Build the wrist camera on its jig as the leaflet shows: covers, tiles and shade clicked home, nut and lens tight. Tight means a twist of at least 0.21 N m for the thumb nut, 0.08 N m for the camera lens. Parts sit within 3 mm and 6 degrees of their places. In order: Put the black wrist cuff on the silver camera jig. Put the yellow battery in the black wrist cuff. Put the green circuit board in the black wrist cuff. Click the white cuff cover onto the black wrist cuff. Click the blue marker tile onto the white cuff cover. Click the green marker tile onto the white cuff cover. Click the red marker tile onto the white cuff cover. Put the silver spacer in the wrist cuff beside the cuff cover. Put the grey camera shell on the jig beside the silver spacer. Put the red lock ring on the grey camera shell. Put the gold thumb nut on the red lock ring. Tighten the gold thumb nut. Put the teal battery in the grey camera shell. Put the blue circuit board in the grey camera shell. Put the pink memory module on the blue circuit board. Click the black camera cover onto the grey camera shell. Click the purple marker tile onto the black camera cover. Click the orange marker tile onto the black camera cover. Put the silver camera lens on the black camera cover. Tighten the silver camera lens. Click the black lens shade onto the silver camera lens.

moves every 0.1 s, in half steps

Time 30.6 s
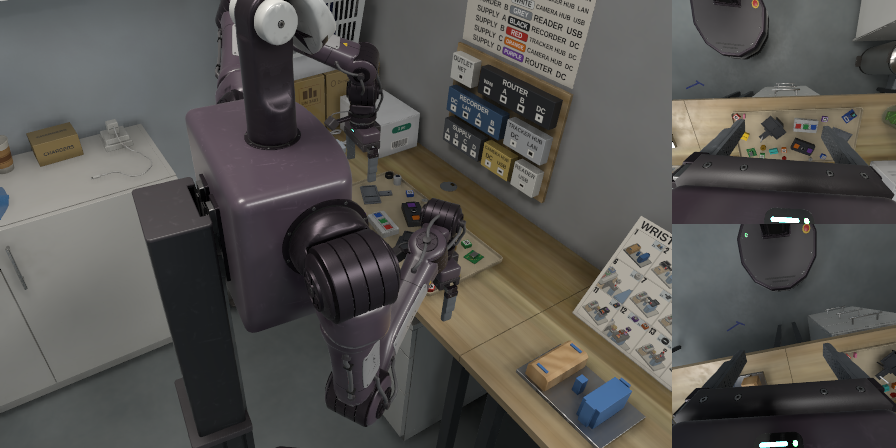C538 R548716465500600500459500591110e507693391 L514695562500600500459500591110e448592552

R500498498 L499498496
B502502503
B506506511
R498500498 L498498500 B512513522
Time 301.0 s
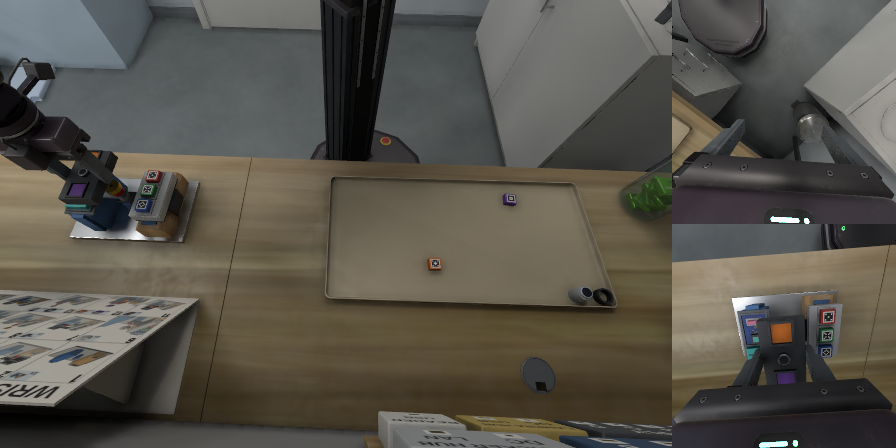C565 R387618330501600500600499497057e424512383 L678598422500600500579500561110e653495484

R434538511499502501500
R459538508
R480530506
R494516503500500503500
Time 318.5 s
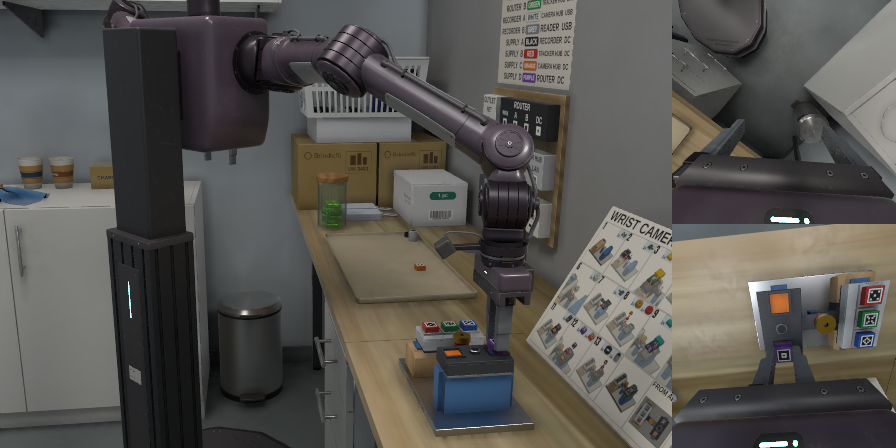C514 R559604487500600500487500599023e505500528 L410578767500600500426500568110e354475732

R497504500
R497504500
R497504500
R497506500
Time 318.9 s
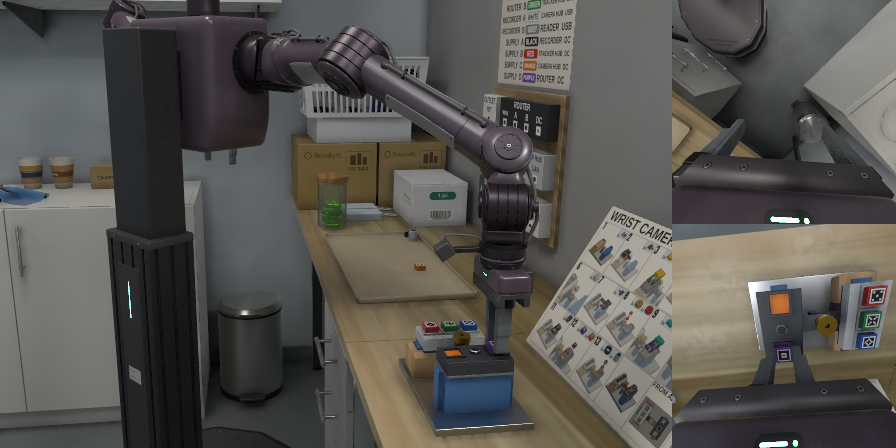C514 R559605487500600500487500599023e505501528 L410578767500600500426500568110e354475732

R498508501
hold
hold
R498504501
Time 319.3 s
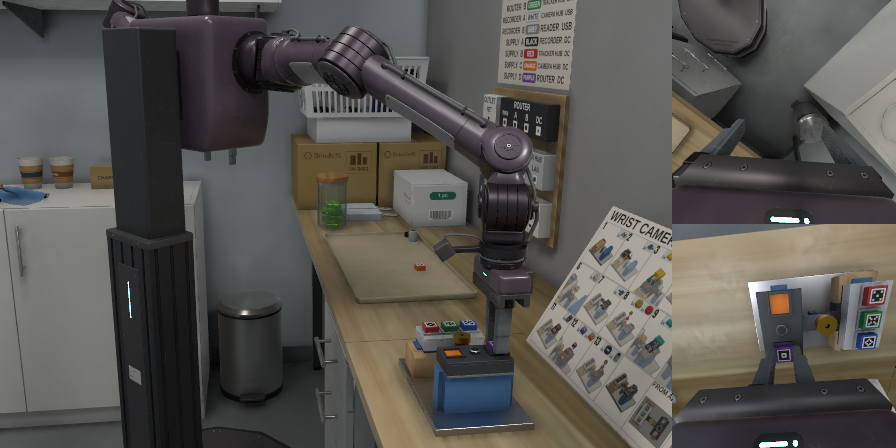C514 R559605487500600500487500599023e505501528 L410578767500600500426500568110e354475732

R498500501
R497496500
R497494500
hold
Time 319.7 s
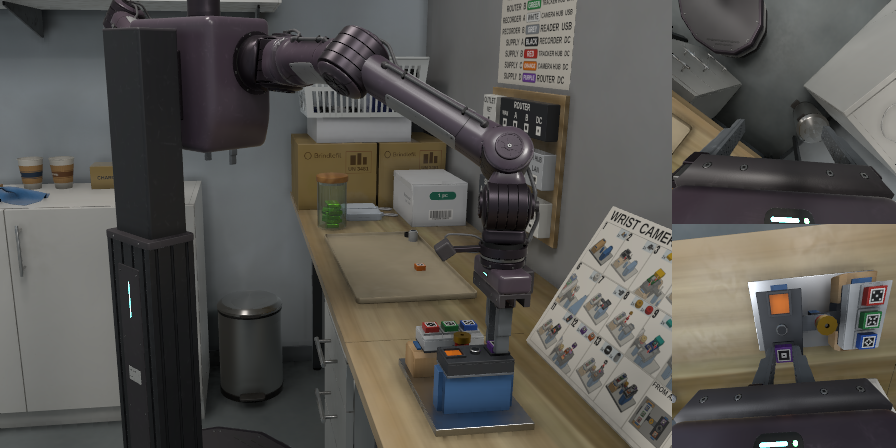C514 R559605487500600500487500599023e505500528 L411578767500600500426500568110e354475732

hold
R497498500
R497500500500500500515
R498498501500500500508
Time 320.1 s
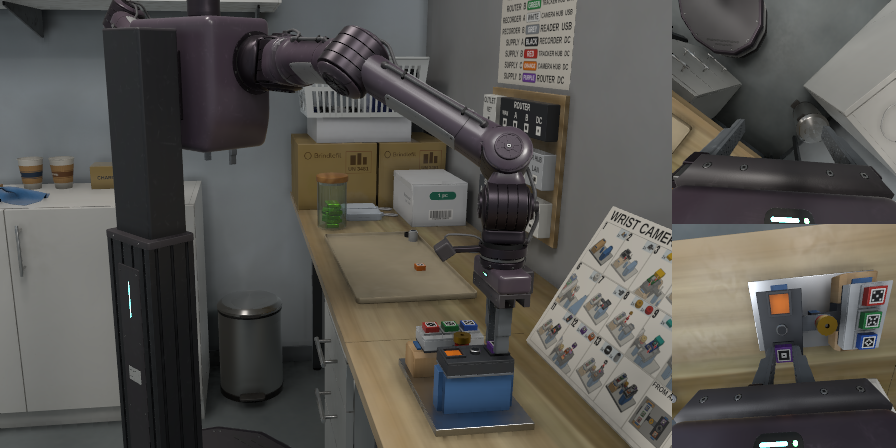C514 R559605487500600500487500599023e505501528 L410578767500600500426500568110e354475732

hold
hold
R497496500
R497484500
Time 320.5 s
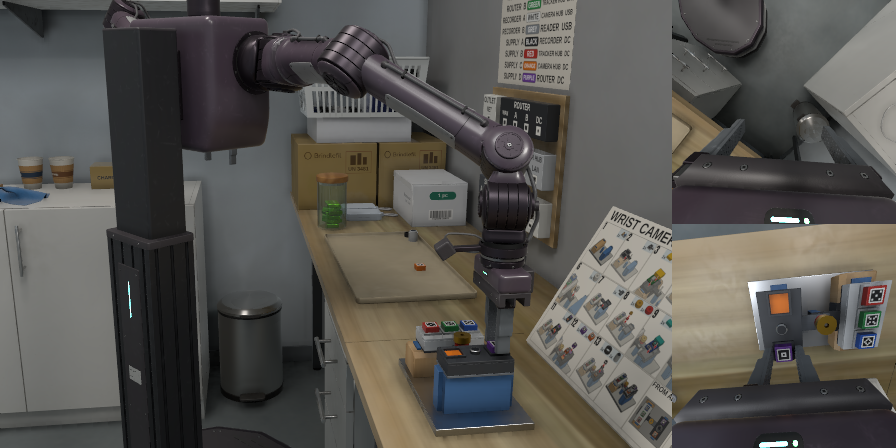C514 R559604487500600500487500599031e505500528 L410578767500600500426500568110e354475732

R497472502500500500505
R496464515
R495464534
R495474561500498500500
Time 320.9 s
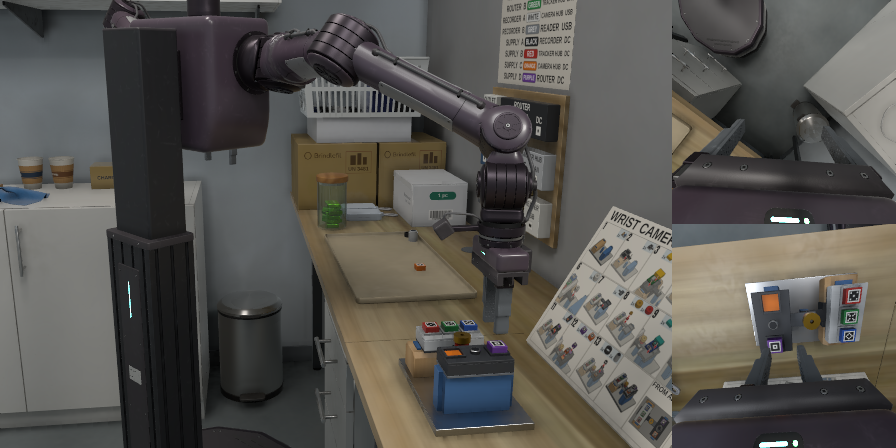C514 R559597492500600500487500599036e501496526 L410578767500600500426500568110e354475732

R494490586500492500500
R496504600500486500500
R496510602500480500500e477504492
R494512604503474500500
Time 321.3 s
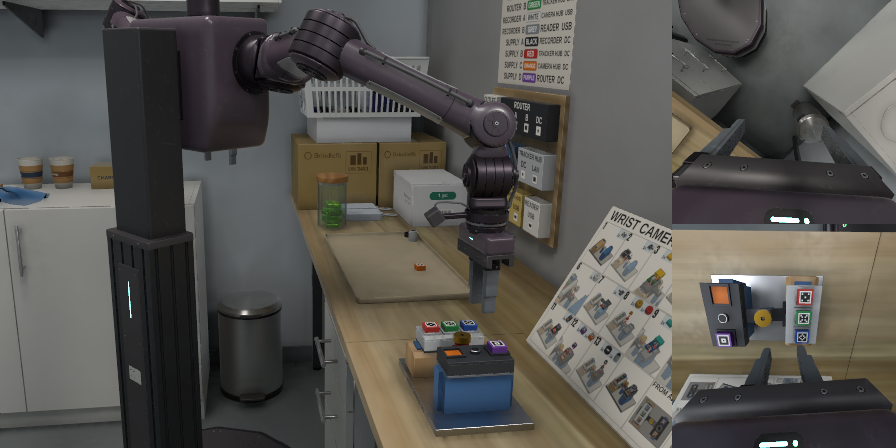C514 R558598514500600499474501597036e494494524 L410578767500600500426500568110e354475732

R494512604503470500500
R494512604500468500500
R494512604500466500500
R494512604502466499500
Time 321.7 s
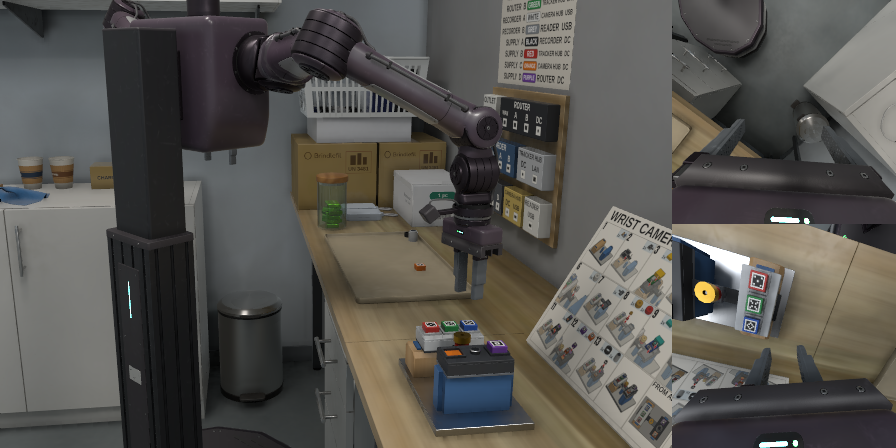C514 R557601537500600500451500587036e494494524 L410578767500600500426500568110e354475732

R496512602502468499500
R496512602501468502500
R495512601501468502500e539514513
R495512601500468500500e542520516
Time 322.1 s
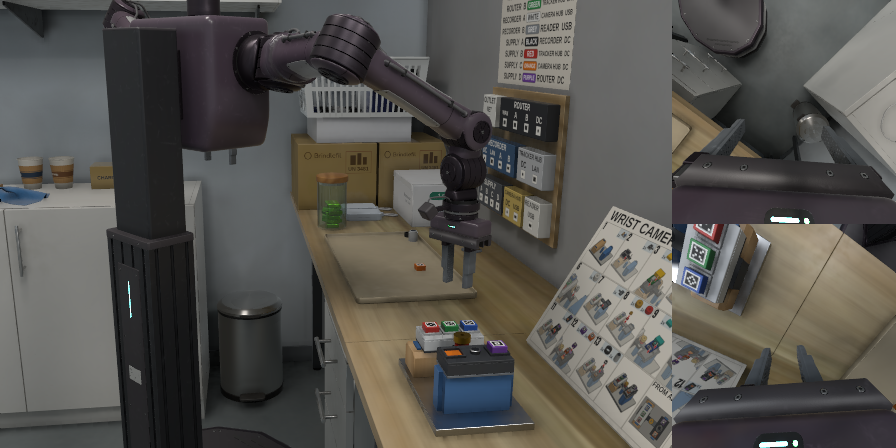C514 R557604560500600500432500573036e502496526 L410578767500600500426500568110e354475732

R496512602500466500500e552516524
R494512604500466500500
R494510604502468499500
R494512604500468500500
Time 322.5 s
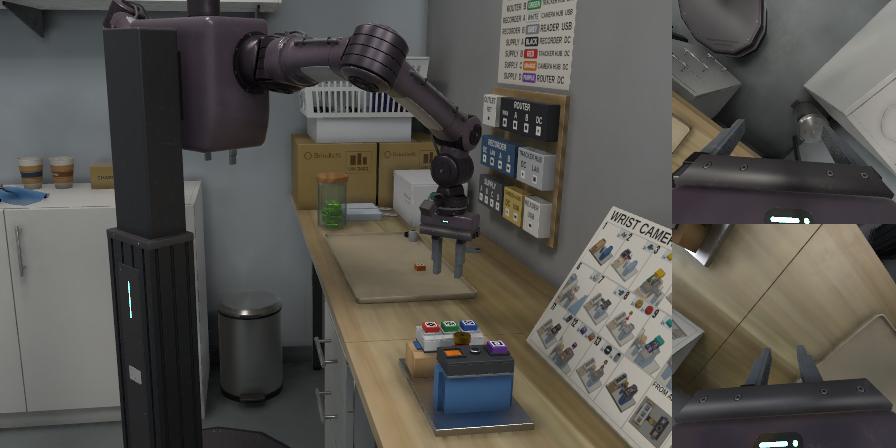C514 R556607582500600500415500553036e513499532 L410578767500600500426500568110e354475732

R494512604500468500500
R495512601500468500500
R495512601500468500500
R496510602502468499500
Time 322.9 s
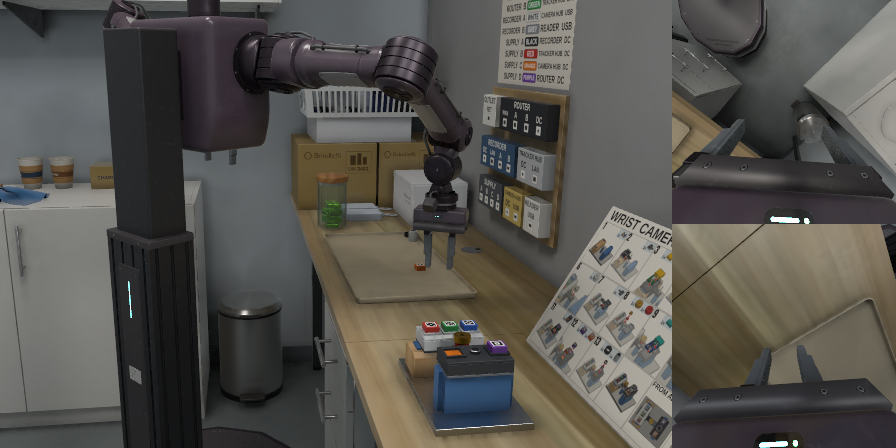C514 R555610602500600499406500534036e528503545 L410578767500600500426500568110e354475732

R496510602502466499500
R495512601500466500500
R495512601500468500500e551516589
R496510602500468500500
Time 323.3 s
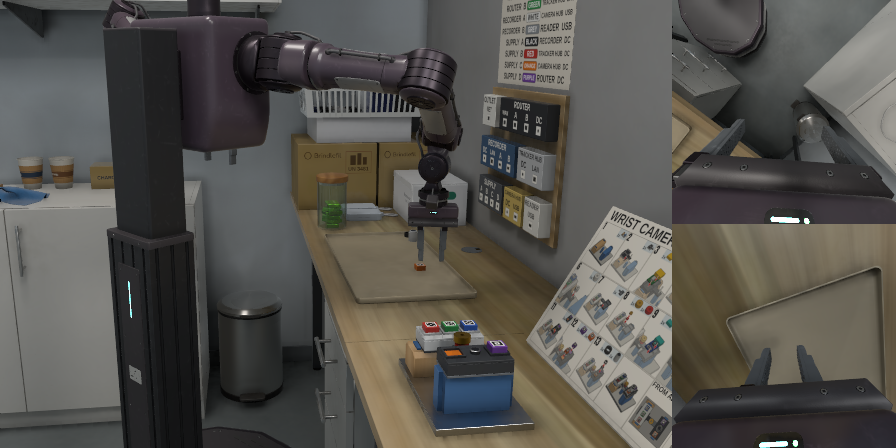C514 R554613628500600500400500506036e539508562 L410578767500600500426500568110e353475732

R496510602500468500500
R493512602500472500500
R495512601502476499500
R496510592502482499500
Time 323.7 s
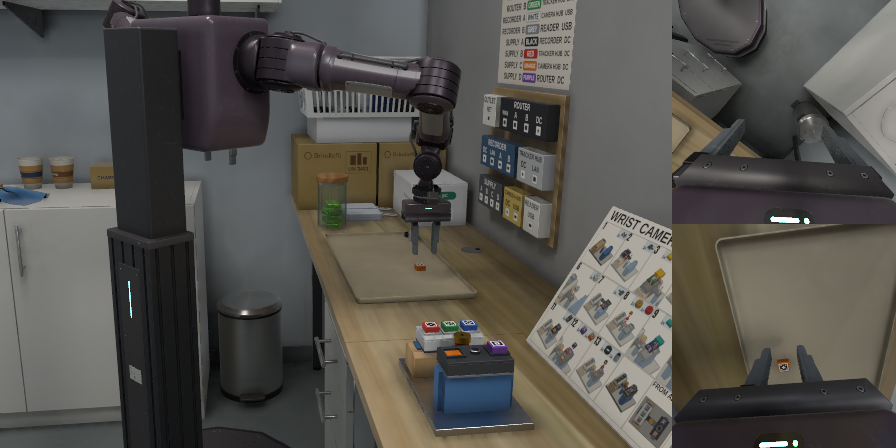C514 R553616651500600500401500486036e546512583 L410578767500600500426500568110e353475732

R496508580502490499500
R497506560
R498504538500498500500
R499500518
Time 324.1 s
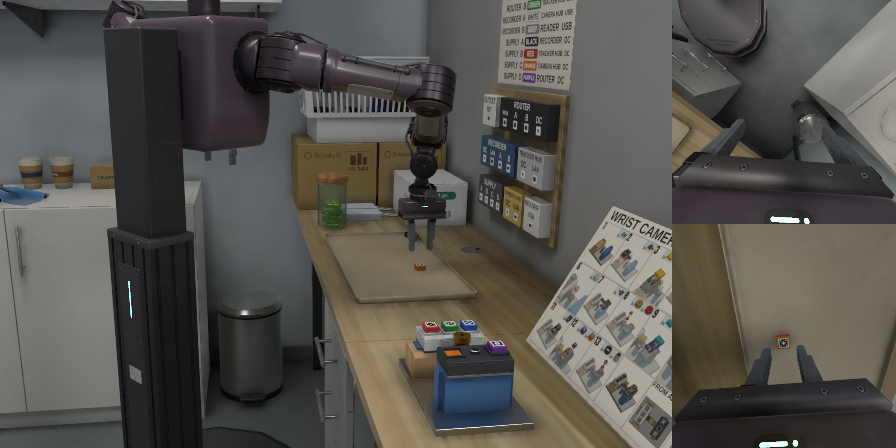C514 R553617663500600500402500482036e546515596 L410578767500600500426500568110e353475732

Re501494514
hold
hold
R499518496
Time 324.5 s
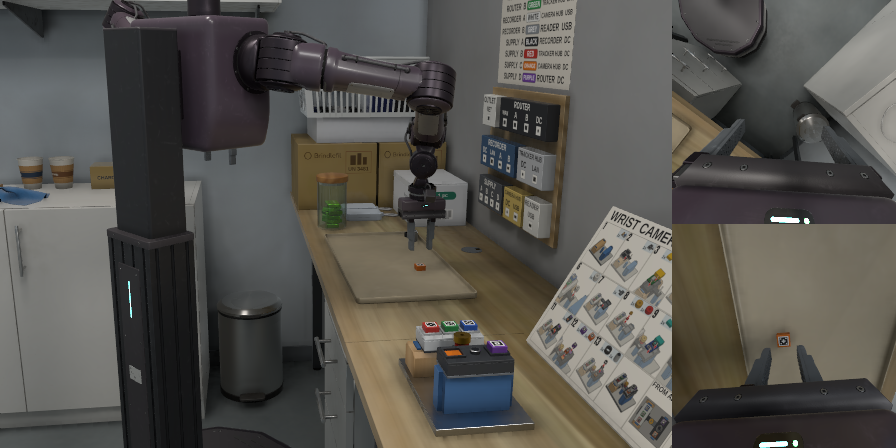C514 R553618663500600500402500482036e546514598 L410578767500600500426500568110e353475732

R501536494
R502544496
R500542497
R499532498
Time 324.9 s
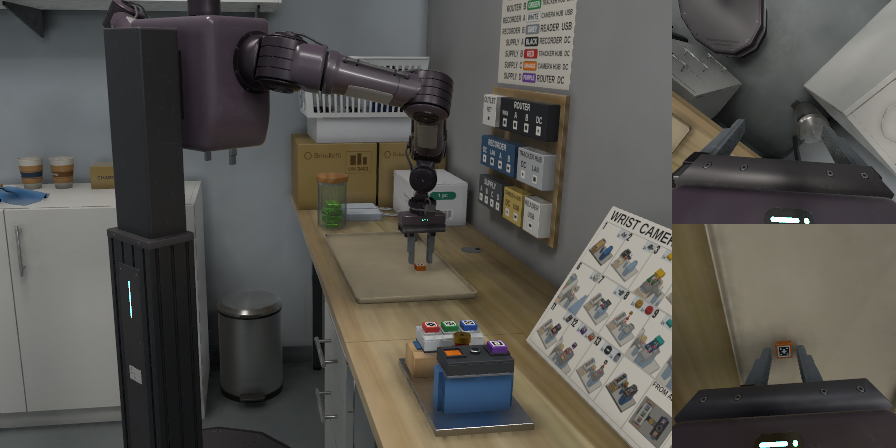C514 R553627663500600499402500482036e545518600 L410578767500600500426500568110e353475732

R499520498
R500510497
hold
R499498498
R499498498500500500464
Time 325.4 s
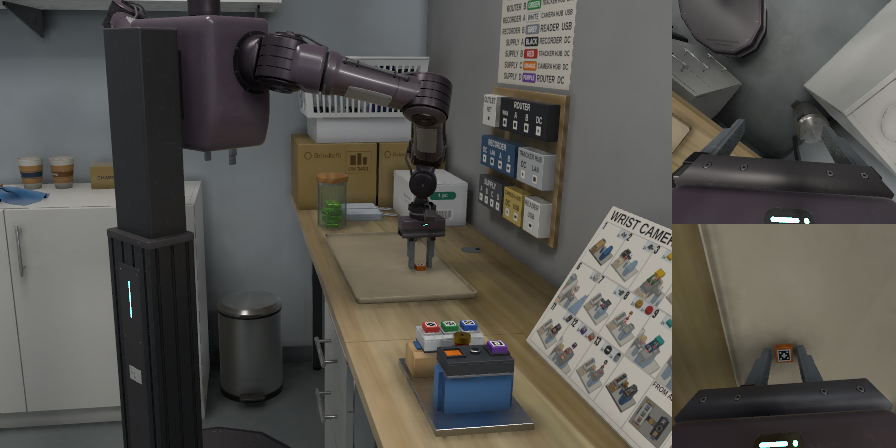C514 R553629663500600500402500482036e545519601 L410578767500600500426500568110e353475732

hold
hold
hold
hold
hold
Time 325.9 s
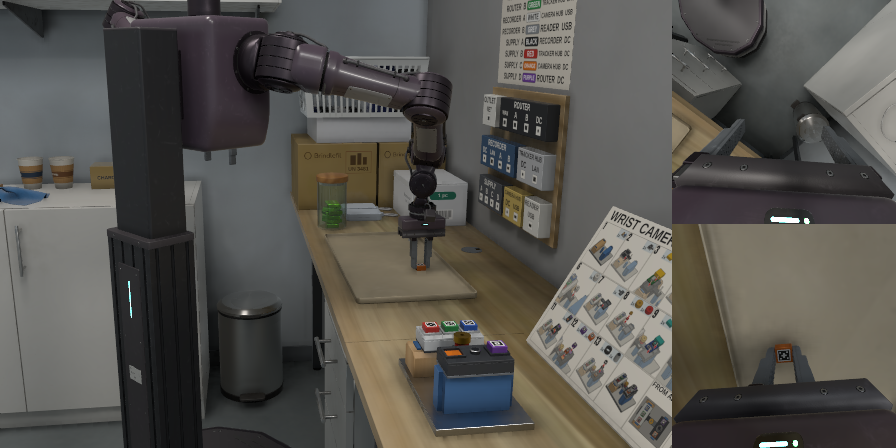C514 R553629663500600500402500482023e545519601 L410578767500600500426500568110e353475732

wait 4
R499498496
hold
hold
R500500497
hold
R499494496
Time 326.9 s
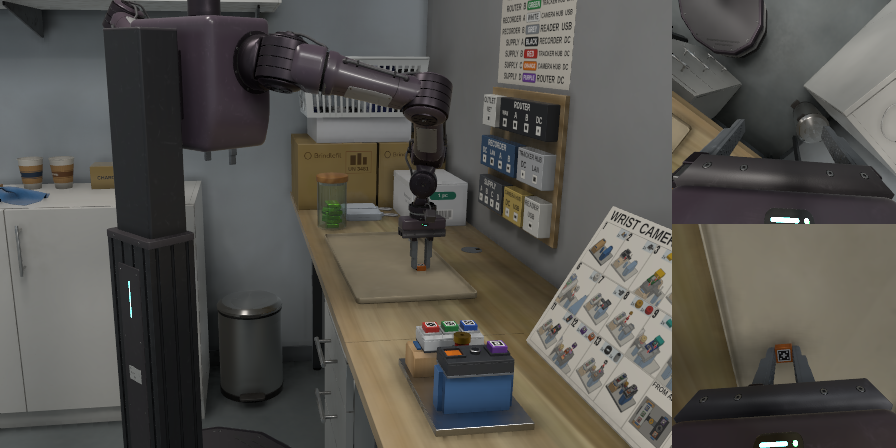C514 R553629662500600500402500482023e545519600 L410578767500600500426500568110e353475732

R498474491
R499452481
R496442454503502500500
R495446422501506502500
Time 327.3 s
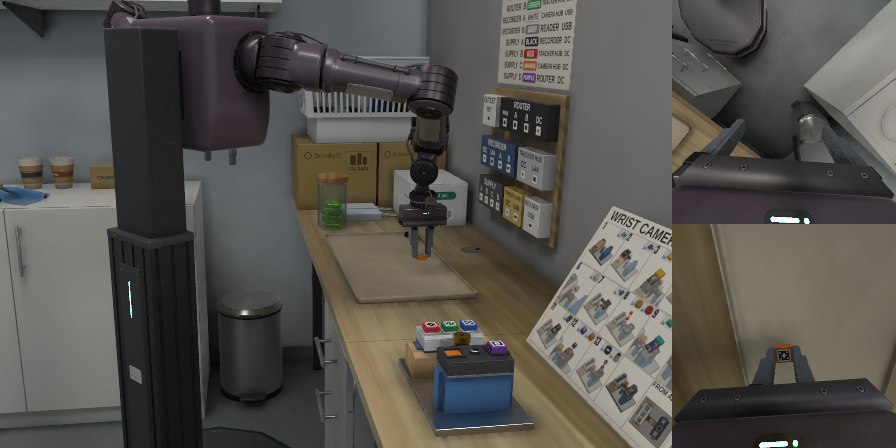C514 R553619655500600501401500483023e546515592 L410578768500600500426500568110e353475732

R493458403500512500500
R493472396500518500500
R494482393498524501500
R492484392498530501500
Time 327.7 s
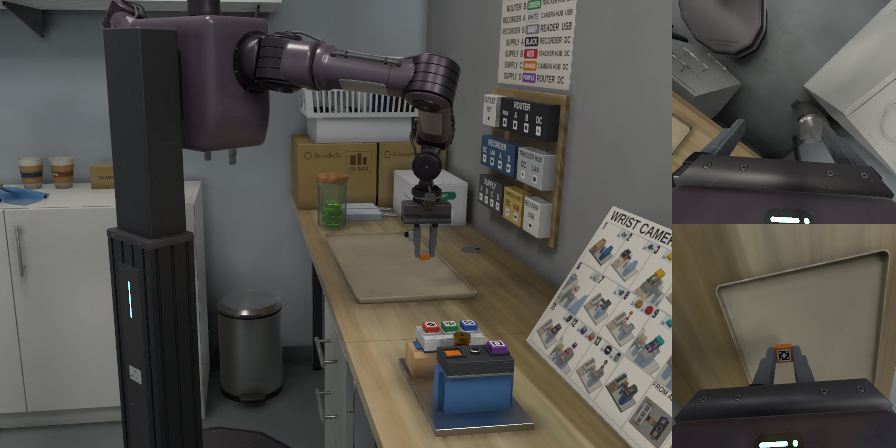C514 R551613633500600500400500499023e542510570 L410578767500600500426500568110e353475732

R492484392500532500500
R491484390501532502500
R492482392501534502500
R492482392500534500500
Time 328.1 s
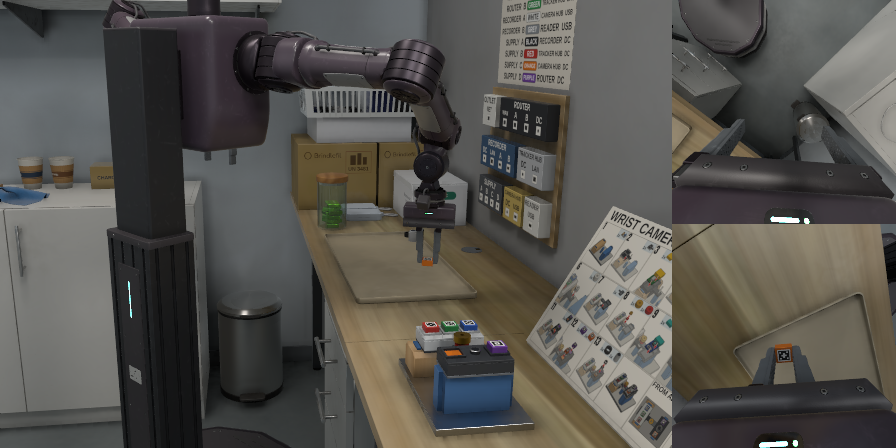C514 R550609609500600501403500524023e531504549 L410578767500600500426500568110e353475732

R492482392498534501500e436476426
R492484394498534501500e430482432
R491484393500532500500
R492484392500532500500
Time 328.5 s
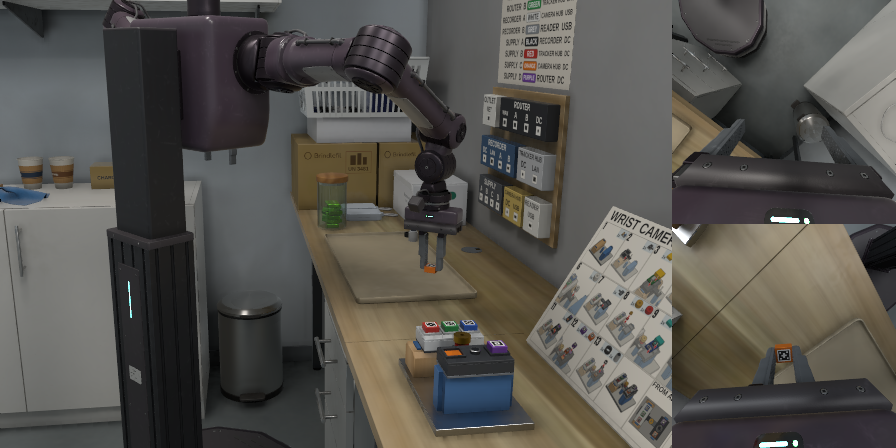C514 R549606585500600501412500548023e515499533 L410578767500600500426500568110e354475732

R491484390500534500500
R492482392500534500500e424484464
R494484393500534500500e430488472
R492486392500534500500e435484479
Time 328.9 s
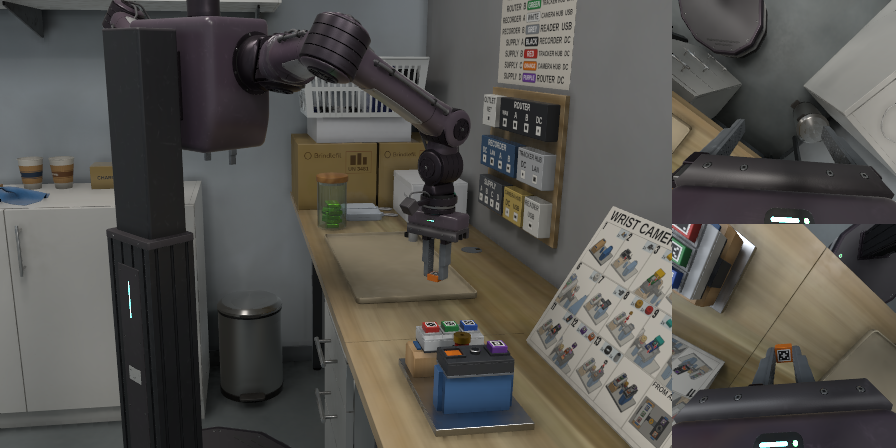C514 R547602561500600501428499569023e498495525 L410578767500600500426500568110e354475732

R492486392500532500500e441484484
R492486392497532500500e449488488
R491486393497534500500
R491488393500534500500
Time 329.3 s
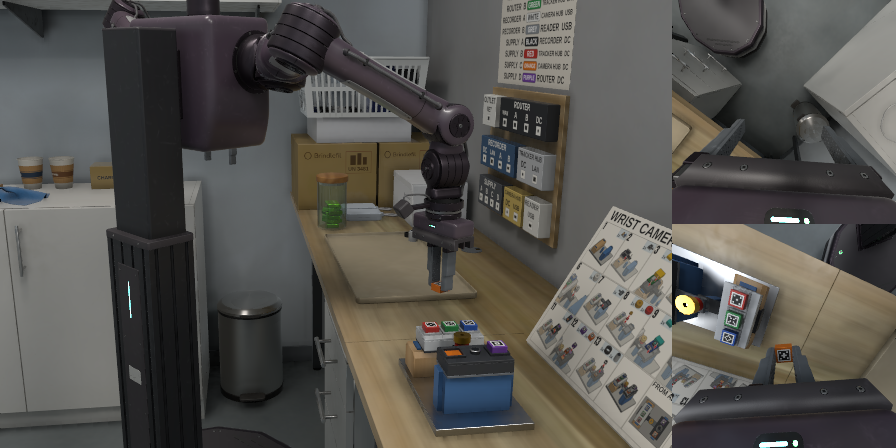C514 R546600538500600500447500585023e486492522 L410578767500600500426500568110e354475732

R492490392500534500500
R491490390500534500500
R491492390500534500500e486504498
R491496390499532498500
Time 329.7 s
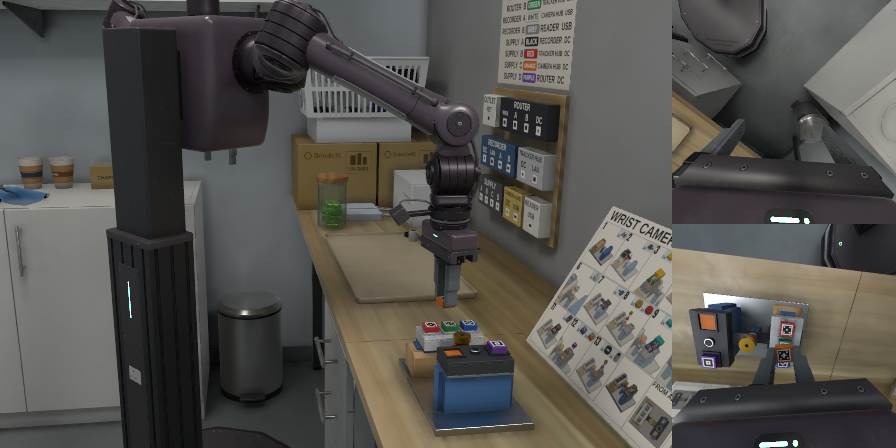C514 R544598514500600501471499596023e481491521 L410578767500600500426500568110e354475732

R492500392499528498500
R494502393498524501500
R494506400498516501500
R493512413499508498500
